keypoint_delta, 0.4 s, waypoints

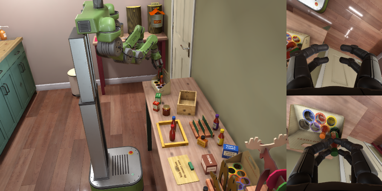R 90 872 1889, 19 98 11, -51 1 86, 0, tips 19 -9 145, 18 6 144, -18 17 146, -18 -17 146. L -58 848 2039, 0 100 0, -53 0 85, 26, tips 19 21 131, 18 -21 130, -18 -22 130, -18 22 131. Base. Camera 1879, -2 52 85, 100 4 0

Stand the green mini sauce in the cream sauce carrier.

R500513499501501502501501502t500507496i500492495m500485494r500515494 L500500500497500504502500497t500501501i500500500m500500500r500500500 B500500500
